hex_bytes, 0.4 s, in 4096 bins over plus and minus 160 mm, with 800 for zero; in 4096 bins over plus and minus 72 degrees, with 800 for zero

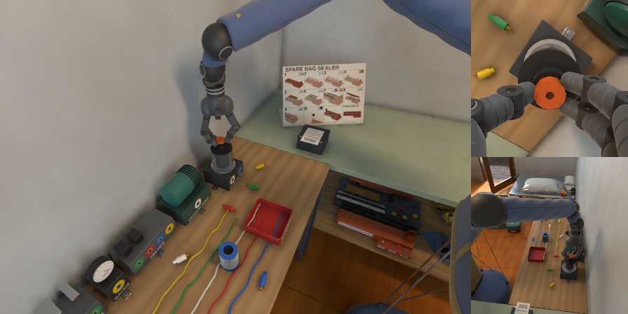R -79 526 733, 0 100 0, -100 0 -4, 24, tips 0 -25 177, 15 22 178, -15 20 178. Camera 725, -3 64 76, 100 5 0

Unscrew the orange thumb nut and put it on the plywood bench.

7EF8017FD8007FE2EFF1C80081A7F98007DA7F98007DC7F4
